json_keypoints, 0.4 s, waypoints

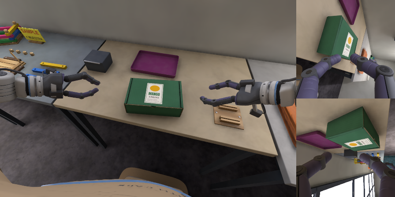R 433 -126 173, 38 69 -62, -88 48 0, 50, tips 0 -34 146, 0 33 146. L 367 278 177, 59 -66 -47, 31 -35 88, 16, tips 0 16 146, 0 -16 147. Base. Head 13 52. Camera 98 17 526, 59 14 -79, 22 -97 0
{"right": {"points": [387.4, -208.7, 247.1, 463.8, -142.9, 173.1, 401.9, -109.1, 172.8], "thumb": [0.0, -33.7, 145.8], "index": [0.0, 33.4, 146.4]}, "left": {"points": [297.2, 357.4, 232.6, 373.0, 271.6, 192.4, 361.8, 284.0, 160.8], "thumb": [0.0, 16.3, 145.6], "index": [0.0, -16.0, 146.6]}, "base": [0.0, 0.0, 0.000], "head": [0.225, 0.916]}

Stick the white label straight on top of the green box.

{"done": true}
